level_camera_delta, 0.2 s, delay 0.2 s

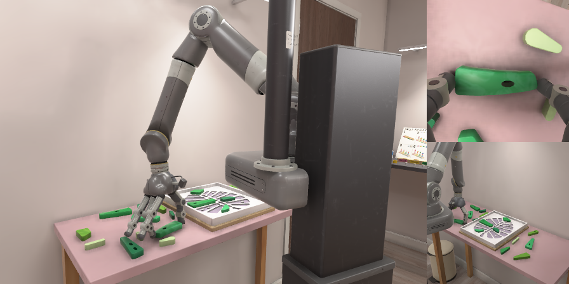R -147 381 877, 13 99 -11, -59 -1 -80, 106, tips 0 -67 176, 30 126 155, 0 62 177, -30 126 155. Base. Camera 1259, 0 12 99, 100 -1 0

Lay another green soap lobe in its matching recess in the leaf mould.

R503438508500516500485t500504501i500500500m500494500r500500500 B500500500
